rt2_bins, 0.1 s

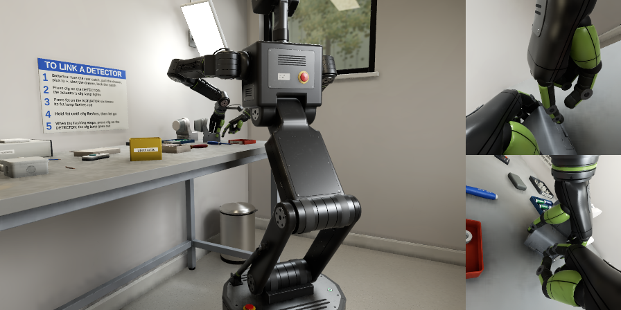R 547 8 873, 3 12 -99, 27 95 13, 0, tips 33 78 94, 28 113 120, 6 40 64, -10 37 59, -22 37 54. L 556 107 886, 7 22 -97, -96 27 -1, 76, tips 14 -1 126, 20 -92 126, 4 -92 125, -13 -92 122, -27 -92 108. Base. Camera -1169 641 988, 93 -34 -12, -34 -94 -1

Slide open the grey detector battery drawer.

0 129 132 128 127 128 128 255 128 128 128 128 128 128 128 128 128 128 128 128 128 128 128 128 128 128 128 128 128 94 128 128 128 128 128 128 128 128 128 128 128 128 128 128 128 128 128 128
